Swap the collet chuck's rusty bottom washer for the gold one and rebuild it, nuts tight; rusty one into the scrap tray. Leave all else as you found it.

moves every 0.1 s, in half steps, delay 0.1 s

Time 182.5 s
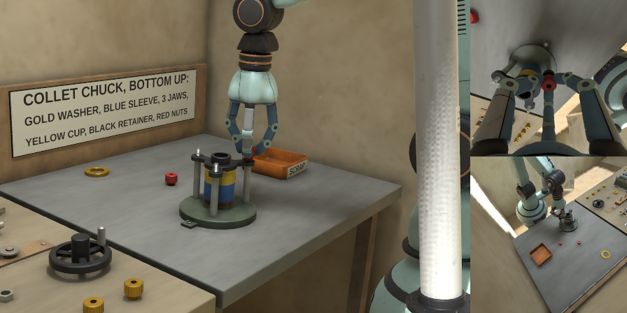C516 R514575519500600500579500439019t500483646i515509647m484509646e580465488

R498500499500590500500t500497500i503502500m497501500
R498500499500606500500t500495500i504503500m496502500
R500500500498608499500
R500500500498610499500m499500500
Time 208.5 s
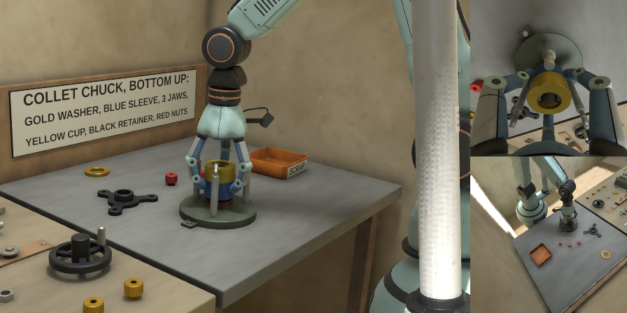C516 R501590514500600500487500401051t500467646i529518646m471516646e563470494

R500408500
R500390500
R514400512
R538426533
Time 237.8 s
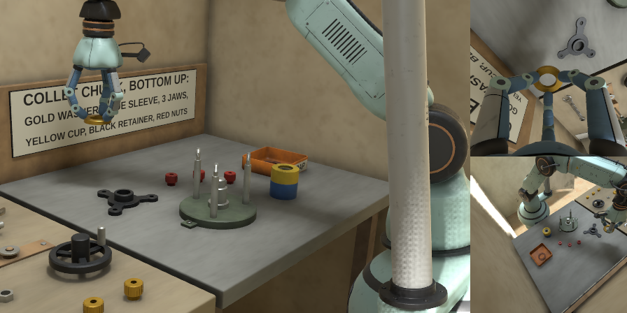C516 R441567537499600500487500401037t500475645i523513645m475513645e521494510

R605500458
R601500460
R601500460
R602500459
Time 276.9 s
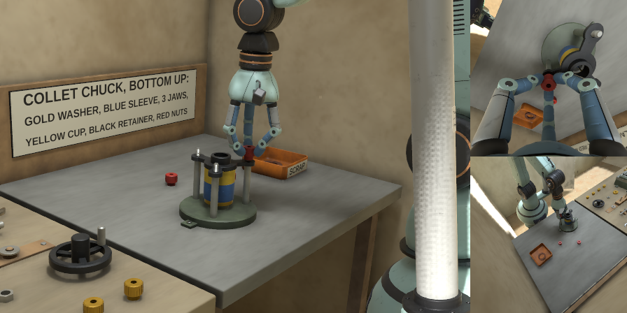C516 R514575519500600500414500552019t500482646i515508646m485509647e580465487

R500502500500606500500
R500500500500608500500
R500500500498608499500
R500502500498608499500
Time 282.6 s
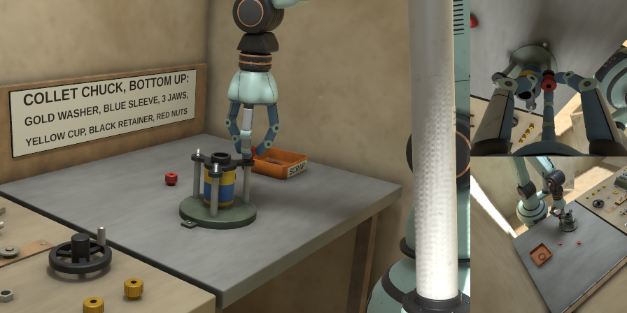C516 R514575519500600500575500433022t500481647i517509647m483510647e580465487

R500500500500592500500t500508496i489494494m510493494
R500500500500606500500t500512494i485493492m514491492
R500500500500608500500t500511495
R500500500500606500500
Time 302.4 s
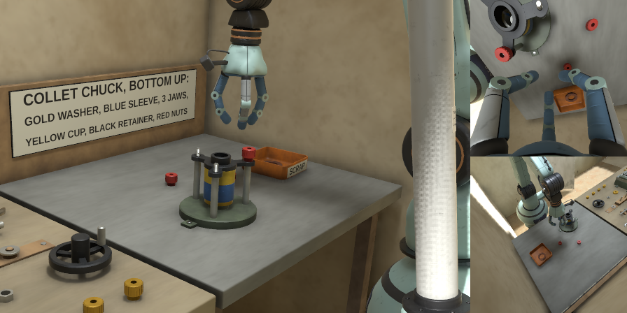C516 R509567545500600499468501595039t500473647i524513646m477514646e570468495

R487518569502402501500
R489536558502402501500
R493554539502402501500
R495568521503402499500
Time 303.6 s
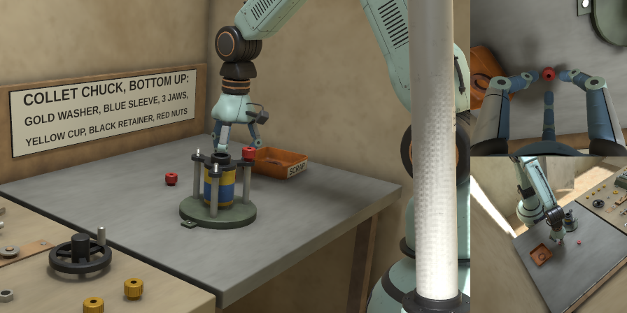C516 R506594559500600500402500482039t500473647i524513646m477514646e555478510

hold
R500504500
R501520498
R501536498
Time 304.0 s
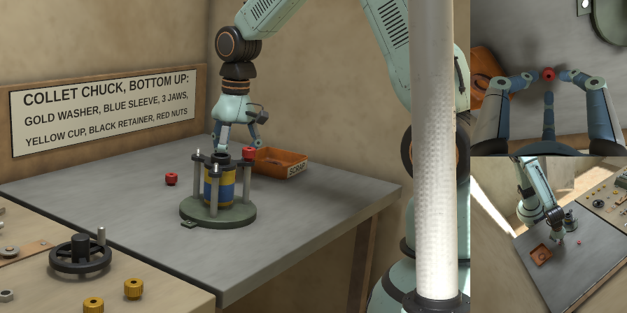C516 R506595559500600500402500482039t500473647i524513646m477514646e555478510

R500536500
R500526500
R500514500
hold
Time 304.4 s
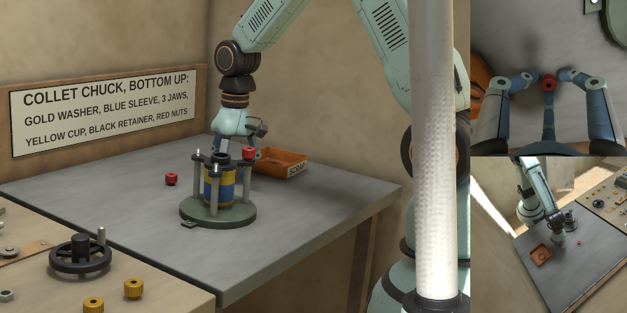C516 R506601559500600500402500482039t500473647i524513646m477514646e552480513

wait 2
Rt500505500i497498500m503497500
hold
Rt500505500m503497500
Rt500505500i497499500m504498500
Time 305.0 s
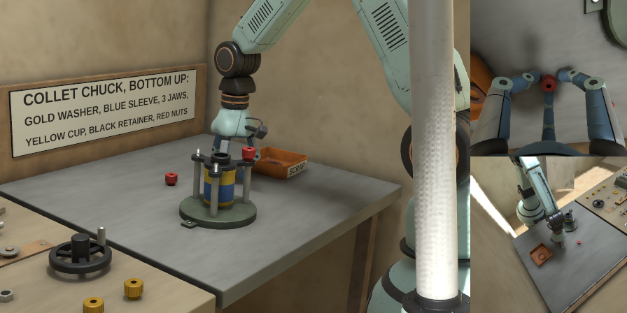C516 R506602559500600500402500482032t500477647i522512646m479512646e552481513

Rt500505500i497499500m504498500
Rt500505500i497499500m504498500
Rt500505500i497498500m504498500
Rt500501500i497498501m504498500
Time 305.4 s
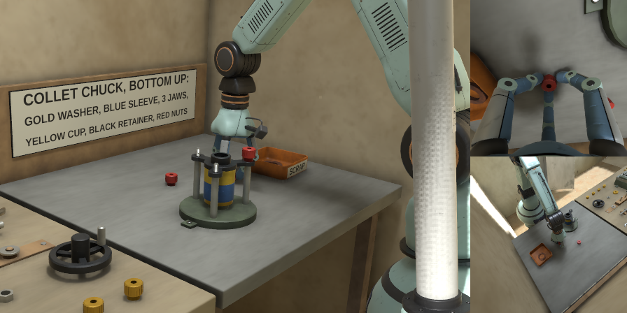C516 R506602559500600500402500482025t500482647i519511646m482510646e552481513

Rt500499500i497498501m499500500
Ri499499500
Rt500506497i496498497m505496497
Rt500510496i491495495m511494495
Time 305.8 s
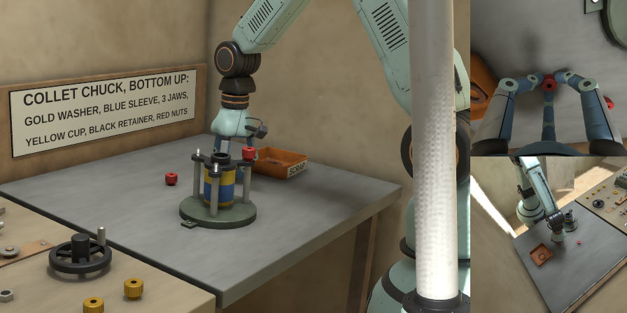C516 R506602559500600500402500482023t500481647i517509647m482510647e552481513

Rt500509497i493496496
Rt500508497i492495496
Ri491495496m510494496
hold
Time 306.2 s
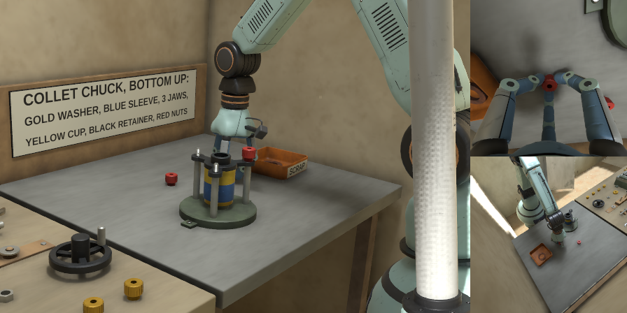C516 R506602559500600500402500482020t500484646i516509646m484510646e552481513

hold
R500484500500496500500
R500464500500486500500
R500440500500462500500
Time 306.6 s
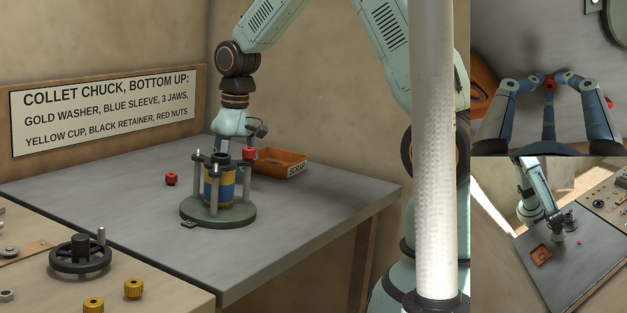C516 R506600559500600500402500481020t500484646i516509646m484510647e553480513

R500420500500436500500t500508496m511493494
R500406500500422500500t500509496i489494495m512492493
R499400497500416500500t500510495i488493494m513491492
R497404486500416500500t500511495m514491492
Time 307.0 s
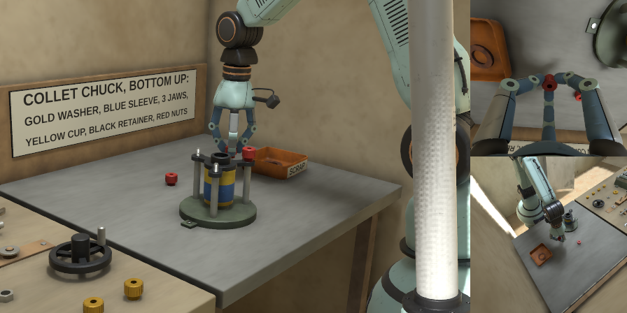C516 R506584559500600500418500443019t500484646i516509646m485510646e559475507

R496414471500416500500i487493494
R494440442500414500500
R490468415500414500500
R488486404498416499500
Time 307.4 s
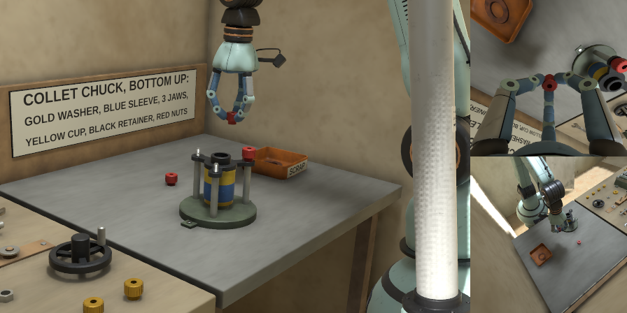C516 R505566552500600500469500405019t500484646i516509646m485509646e566470498

R488496404498418499500
R488500402500416500500
R489500400500414500500
R488500402497416501500
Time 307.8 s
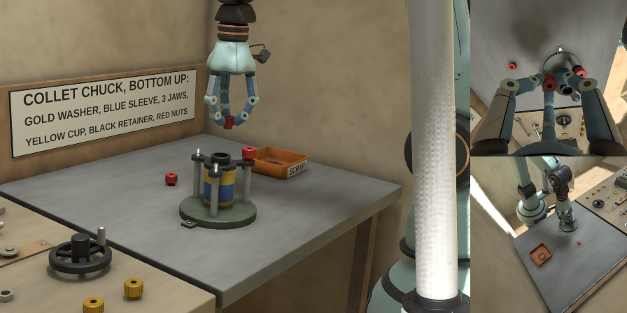C516 R503564530500600501533501405019t500484646i516509646m485509646e573467491

R487502399497416501500
R488502402497418501500
R489506410497428501500
R493524439500452500500
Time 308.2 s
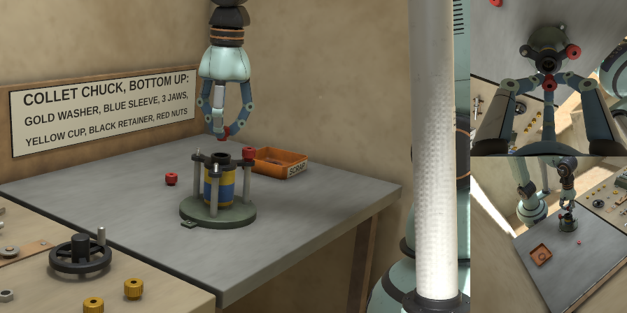C516 R500564508500600501582500443019t500484646i516509646m485509646e577466488

R496538471500476500500
R497530491497490501500t501509496i489495495m512493494
Rt501508497i491496496m510494495
hold
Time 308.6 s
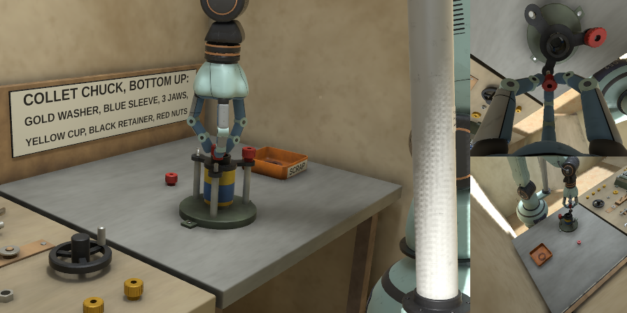C516 R499570500500600500594500466019t500484646i516509646m485509646e575466488

hold
hold
R498504499
R498506499
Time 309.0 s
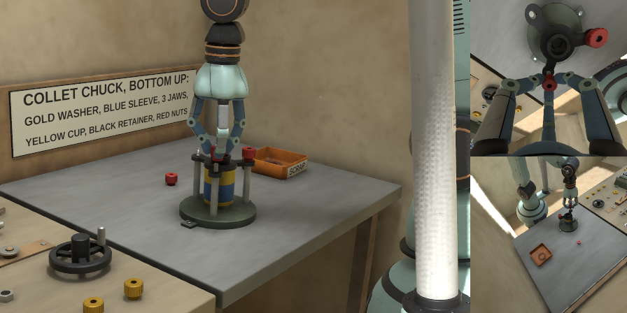C516 R499570500500600500594500465019t500484647i516509646m485510646e575466488

R498508499
R498510499
R500512500
R500512500
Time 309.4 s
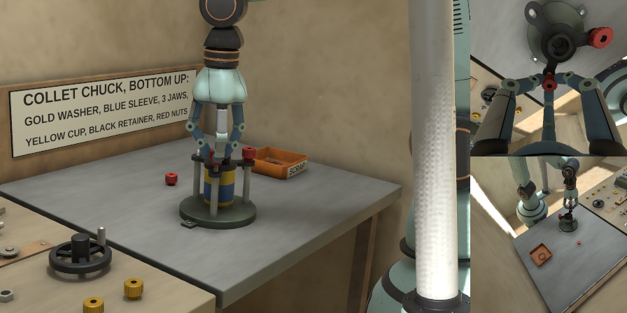C516 R499572500500600500594500465019t500484647i516509646m485510646e574466489

R500512500
R500510500
R500510500
R500510500
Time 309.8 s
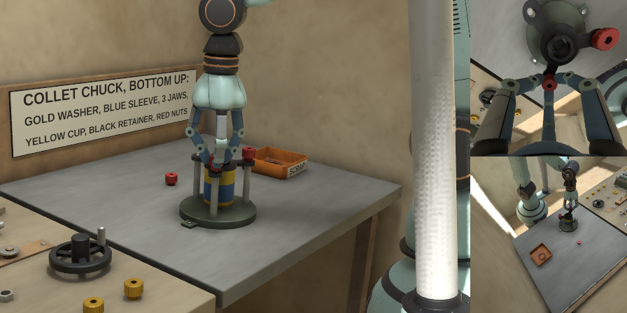C516 R499575500500600500594500465019t500484647i516509646m485509646e572467489

R500498500t501509495i490495495m511493494
Rt501510495m512493494
Rt501510495
R501500498t501509496i489495495
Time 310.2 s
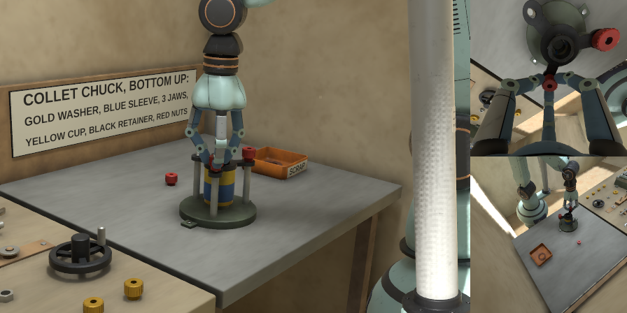C516 R499575500500600500594500465019t500484646i516510646m485510646e572467489

Rt501509496
hold
Rt501510495i488494494m513492493
R503500499500502500500t501511495i487494494m514492493
R503500499500508500500t501511495
R503500499500518500500t501511495
R503500499500534500500
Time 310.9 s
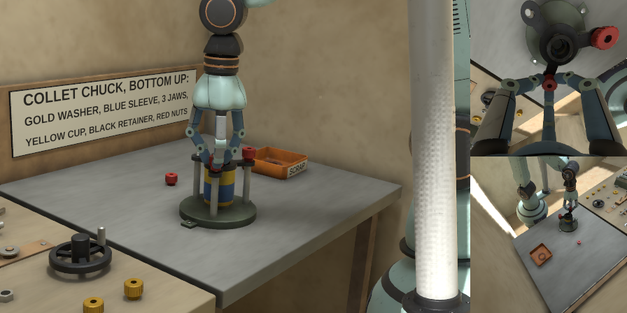C516 R499575500500600500591500459019t500484646i516509646m485510646e572467489

R503500499500566500500
R503500499499594497500
R503502499499606497500
R503502499500610500500
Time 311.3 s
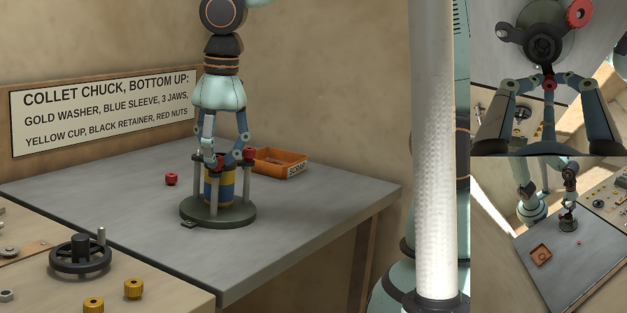C516 R499575500500600500559500419019t500484646i516509646m485510646e572467489

R504500498500610500500
R502500497498608499500
R501502498498610499500t501512494
R501502498501610498500t501512494
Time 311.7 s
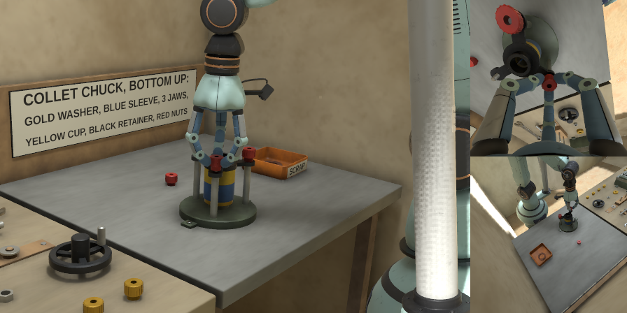C516 R499575500500600500482500402019t500484647i516509646m485509646e573467489

R499500497501610498500t501512494m513491492
R499500497498608499500t501511495
R499502497500608500500t501512495
R499502497500610500500t501512495m513492493
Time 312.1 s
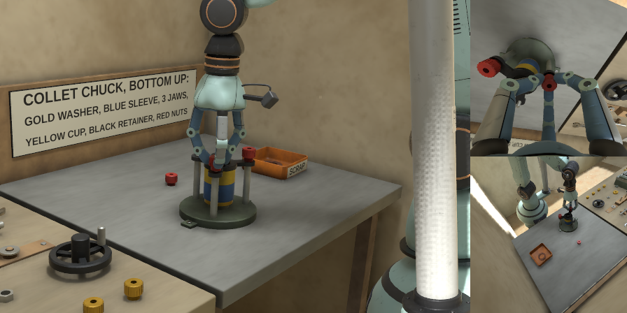C516 R499575500500600500416500446019t500484646i516509646m485509646e572467489

R498500499500608500500t501512494
R498500499500610500500t501512494i488495494
R498502499500608500500t501512494
R498500499499608502500t501512494
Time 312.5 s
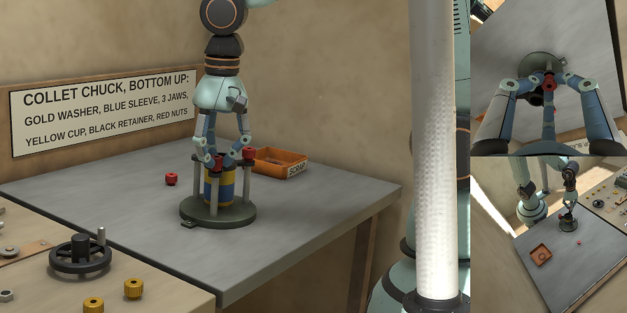C516 R499575500501600500403500524019t500484646i516509646m484509646e572467489

R497500501499608502500t501512495
R499502502500608500500t501512495
R499500502500608500500t501512495
R499500502500608500500t501512494
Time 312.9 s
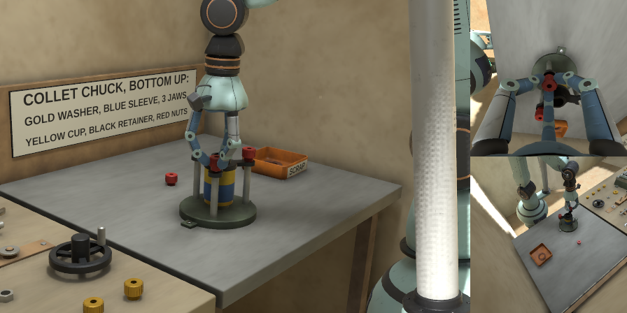C516 R499575500500600500451500587019t500484647i516509646m485509646e572467489

R499502502500608500500t501512494
R499502502500608500500t501512494
R501500503500608500500t501512494
R501500503500608500500t501512494
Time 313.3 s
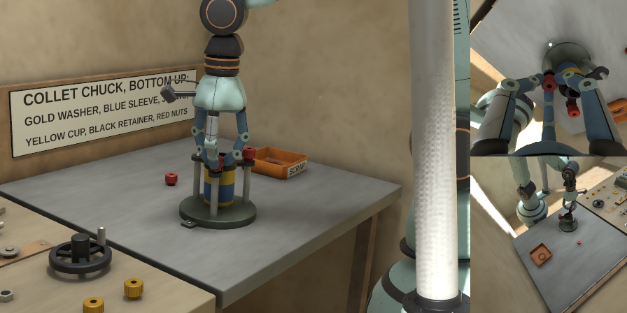C516 R499575499500600500529500596019t500484646i516509646m485509646e572467489

R501502503500610500500t501512494
R502502501500608500500t501512494
R502500501501608498500t501512494
R502500501499596497500t501512494
